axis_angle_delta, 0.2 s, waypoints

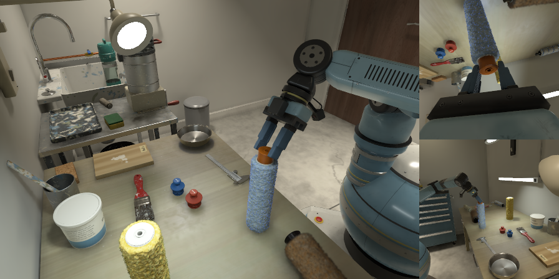R 551 479 258, 33 51 -79, -73 67 12, 39. Camera 522 1000 605, 27 -81 -53, -95 -30 -2

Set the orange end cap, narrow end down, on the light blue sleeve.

position: 0.1 0.2 -0.1; rotation: -0.70 0.72 0.00 4.9; gripper: 3.5
